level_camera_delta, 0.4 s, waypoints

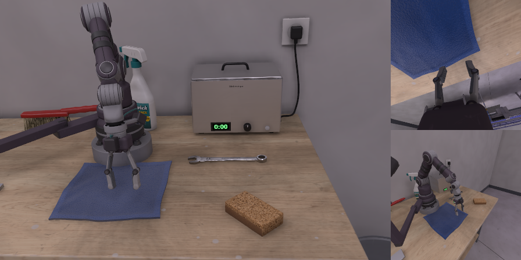R -172 419 671, 4 99 -15, 98 -7 -19, 44. Camera 497, -2 41 91, 100 5 0

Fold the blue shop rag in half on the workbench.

R357525510518550500500
